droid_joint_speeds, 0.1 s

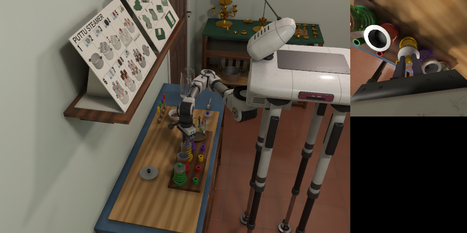R joints 56 90 -84 143 94 -94 42, 526 75 933, 0 0 -100, 70 -71 0, 18. Torso joints 648. Base. Camera 277 1387 2113, 18 -78 -60, -98 -21 -2

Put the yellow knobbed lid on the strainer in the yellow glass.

[-0.01, 0.00, -0.01, -0.01, -0.01, 0.00, 0.00, 0.64, 0.000, 0.000, 0.000, 0.00]
